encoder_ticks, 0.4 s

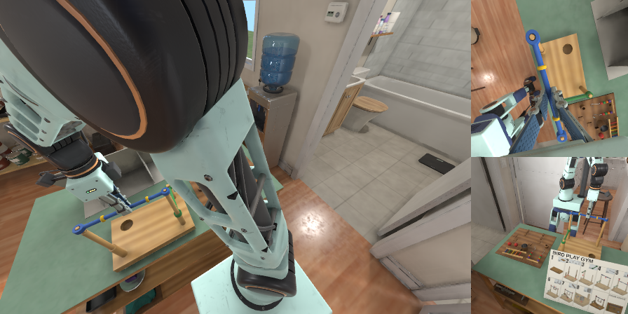R joints -50 13 -12 108 3 60 -54, 363 272 303, 0 0 -100, 100 2 0, 10. Torso joints 412. Base. Camera -10 94 751, 61 -36 -70, -50 -87 0
1478,2193,1908,3275,2083,2730,1428,10,412,0,0,2048

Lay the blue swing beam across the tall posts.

1479,2200,1910,3285,2085,2713,1428,0,412,0,0,2048
